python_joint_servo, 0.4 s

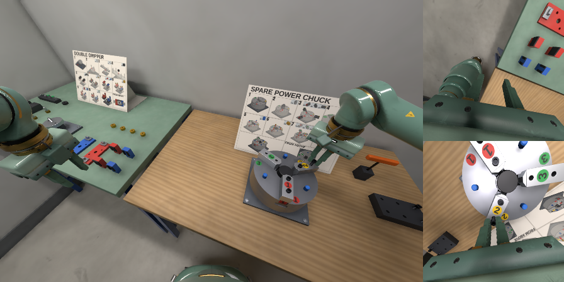R joints 72 66 -60 114 -141 124 -133, 431 -335 162, -1 0 -100, 71 70 -1, 12. L joints 107 86 -94 129 132 -115 -19, 348 376 196, -1 0 -100, 99 -17 -1, 42. Torso joints 321. Base. Camera 153 1 537, 69 1 -72, 1 -100 0
right.servo_j([1.249, 1.146, -1.049, 1.992, -2.455, 2.172, -2.319])
right.gripper.move(0.012)
left.servo_j([1.866, 1.501, -1.647, 2.249, 2.299, -1.999, -0.328])
left.gripper.move(0.042)
torso.move(0.321)
base.move(0.000, 0.000, 0.000)

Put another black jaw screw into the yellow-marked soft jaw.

right.servo_j([1.223, 1.145, -1.050, 1.990, -2.457, 2.141, -2.304])
right.gripper.move(0.000)
